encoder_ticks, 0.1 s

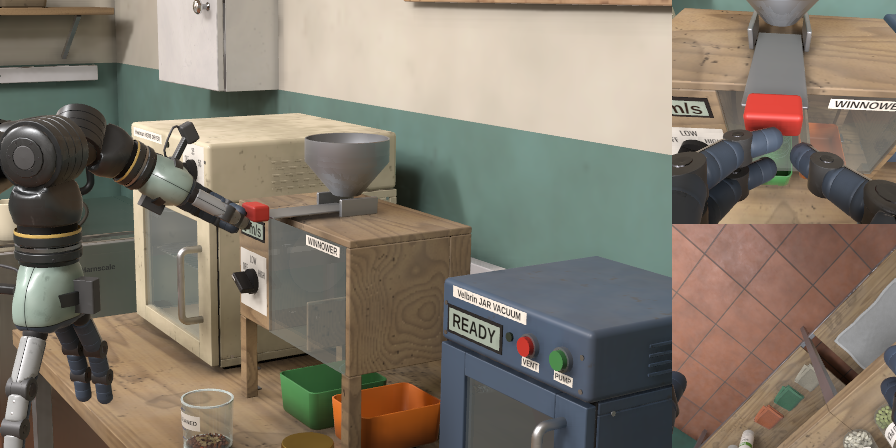R joints 0 102 227 0 -102 -90, 682 -171 1082, 0 0 -100, 0 100 0, 126, tips 0 -75 146, 12 74 147, -12 74 147. L joints 2 102 65 -42 -59 140, 672 336 1167, 61 60 -51, 70 -71 0, 6, tips 0 13 145, 12 -9 145, -12 -12 146. Torso joints 679. Camera 1187 -1049 1465, -26 95 -20, 96 26 0
2048,3212,227,2048,884,1024,126,0,-75,146,12,74,147,-12,74,147,2075,3213,65,1570,1374,3637,6,0,13,145,12,-9,145,-12,-12,146,679

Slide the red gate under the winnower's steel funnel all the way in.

2048,3211,227,2048,884,1024,126,0,-75,146,12,74,147,-12,74,147,2086,3211,72,1575,1384,3629,11,0,13,146,12,-17,149,-12,-12,147,679
